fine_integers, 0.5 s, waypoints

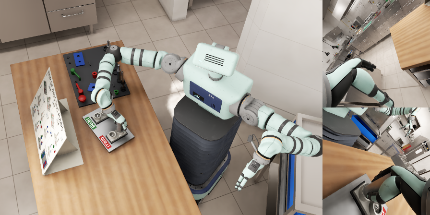R 462 -253 73, 2 6 -100, -1 100 6, 24, tips 13 19 104, 19 54 105, 4 56 105. L 415 376 266, 0 0 -100, -100 0 0, 81, tips 13 10 103, 18 -89 104, 3 -90 105. Base. Camera 1137 425 1544, -49 -33 -81, -62 78 6
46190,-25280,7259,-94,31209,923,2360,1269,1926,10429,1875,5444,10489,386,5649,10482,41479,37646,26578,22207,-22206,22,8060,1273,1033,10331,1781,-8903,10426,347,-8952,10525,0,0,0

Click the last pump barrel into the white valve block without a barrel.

46314,-25401,7184,-94,31191,868,890,1498,4390,9630,1740,4032,10008,408,4775,10208,41744,37518,26540,22211,-22218,7,8060,1273,1033,10331,1781,-8902,10426,347,-8952,10525,1,1,1
